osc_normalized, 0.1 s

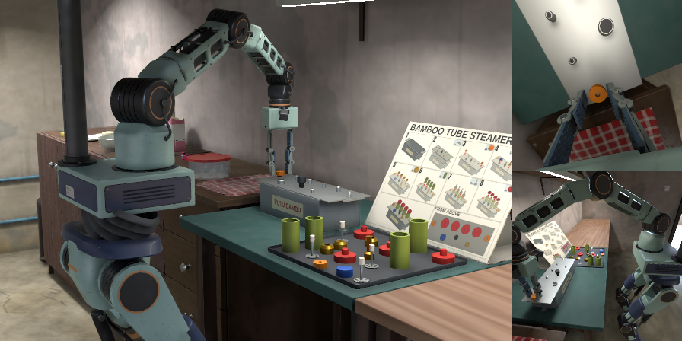R 602 305 899, 0 0 -100, -98 17 0, 39. Base. Camera -650 -1540 1283, 53 83 -17, 84 -54 -1

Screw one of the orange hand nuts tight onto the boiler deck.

[0.000, 0.000, 0.000, 0.005, -0.007, 0.335, 0.35, 0.000, 0.000, 0.000]
